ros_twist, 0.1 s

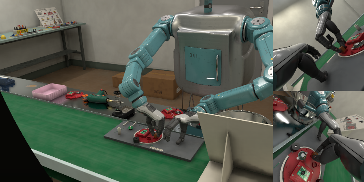R 583 18 39, 0 0 -100, -13 99 0, 1, tips 16 34 124, 17 56 126, 6 45 63. L 592 106 45, 60 -14 -79, -77 17 -62, 59, tips 16 -10 121, 24 -84 125, 7 -84 126. Base. Camera 1399 627 624, -71 -61 -36, -63 77 -6

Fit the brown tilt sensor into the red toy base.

right_twist: {linear: {x: 0.002, y: 0.000, z: 0.014}, angular: {x: 0.00, y: 0.00, z: 0.00}}
right_gripper: {position: 0.000}
right_thumb: {thumb_x: 0.000, thumb_y: 0.000, thumb_z: 0.000}
right_index: {index_x: 0.000, index_y: 0.000, index_z: 0.000}
right_middle: {middle_x: 0.000, middle_y: 0.000, middle_z: 0.000}
left_twist: {linear: {x: 0.000, y: 0.000, z: 0.000}, angular: {x: 0.00, y: 0.00, z: 0.00}}
left_gripper: {position: 0.072}
left_thumb: {thumb_x: 0.000, thumb_y: 0.000, thumb_z: 0.000}
left_index: {index_x: 0.000, index_y: 0.000, index_z: 0.000}
left_middle: {middle_x: 0.000, middle_y: 0.000, middle_z: 0.000}
cmd_vel: {linear: {x: 0.000, y: 0.000}, angular: {z: 0.00}}
